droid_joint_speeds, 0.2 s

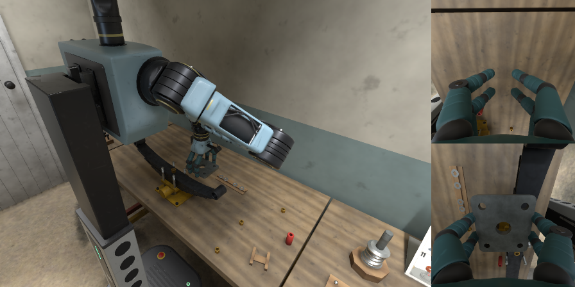R joints 44 48 -86 135 -134 90 82, 260 -122 191, 0 -1 -100, -100 -5 0, 85, tips 19 -50 131, 19 51 132, -19 51 131, -19 -50 132. L joints 84 83 -120 104 -101 55 24, 365 428 159, 0 0 -100, 100 -1 0, 27, tips 18 22 131, 19 -22 131, -19 -22 131, -19 22 131. Torso joints 891. Base. Camera -245 -627 740, 64 56 -52, 66 -75 2

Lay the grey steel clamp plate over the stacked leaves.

[-0.18, -0.45, -0.17, -0.18, -0.27, 0.10, 0.33, 0.37, 0.000, 0.000, 0.000, 0.000, 0.000, 0.000, 0.000, 0.000, 0.000, 0.000, 0.000, 0.000, 0.00, 0.00, 0.00, 0.00, 0.00, 0.00, 0.00, 0.76, 0.000, 0.000, 0.000, 0.000, 0.000, 0.000, 0.000, 0.000, 0.000, 0.000, 0.000, 0.000, 0.000, 0.000, 0.000, 0.00]
